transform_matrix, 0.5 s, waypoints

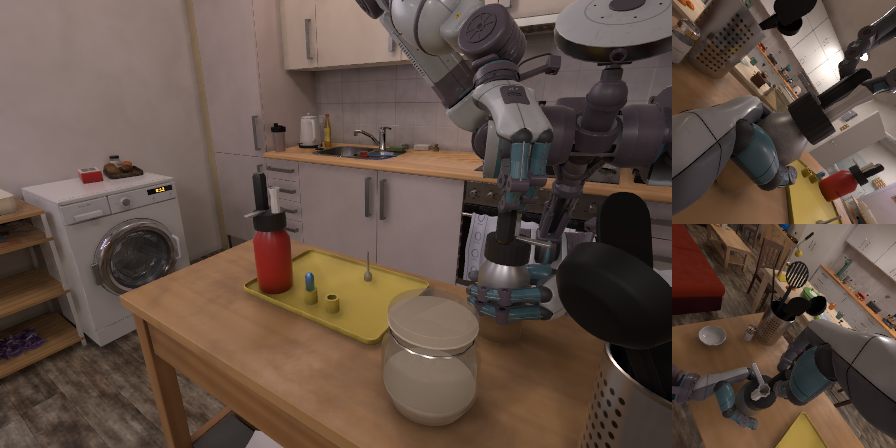R 563 -205 249, -2 0 -100, 97 24 -2, 17, tips 22 38 153, 30 75 154, 6 76 154. L 548 -236 82, -2 -100 -8, -100 2 1, 43, tips 21 -22 152, 30 -89 154, 6 -82 153. Base. Camera 1152 -271 409, -88 -33 -34, -34 94 -3
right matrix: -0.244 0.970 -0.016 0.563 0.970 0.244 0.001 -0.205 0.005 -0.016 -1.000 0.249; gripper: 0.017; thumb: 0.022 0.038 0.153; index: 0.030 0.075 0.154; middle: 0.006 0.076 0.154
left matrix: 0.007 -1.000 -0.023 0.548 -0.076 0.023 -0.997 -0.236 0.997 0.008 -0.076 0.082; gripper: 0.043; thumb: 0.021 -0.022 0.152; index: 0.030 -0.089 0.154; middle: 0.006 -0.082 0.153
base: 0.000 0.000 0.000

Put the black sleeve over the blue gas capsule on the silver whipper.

right matrix: 0.550 0.835 -0.015 0.567 0.835 -0.550 -0.002 -0.206 -0.010 -0.011 -1.000 0.245; gripper: 0.003; thumb: 0.023 0.050 0.150; index: 0.030 0.068 0.153; middle: 0.006 0.072 0.152
left matrix: 0.000 -1.000 -0.019 0.549 -0.071 0.018 -0.997 -0.236 0.997 0.001 -0.071 0.079; gripper: 0.028; thumb: 0.019 -0.036 0.150; index: 0.030 -0.079 0.152
